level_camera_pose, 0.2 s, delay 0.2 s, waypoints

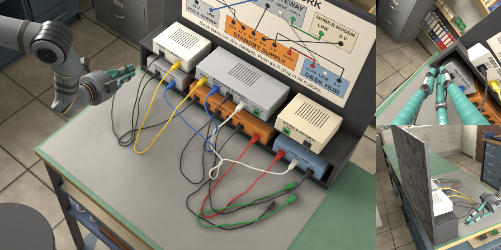R -157 1191 1126, 54 34 77, 20 -94 28, 14. Base. Camera 1257, 3 80 60, 100 -4 0
R461798531554534577520406528014 B500500500

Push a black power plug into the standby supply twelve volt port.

R462780526553534578519406528000 B500501500
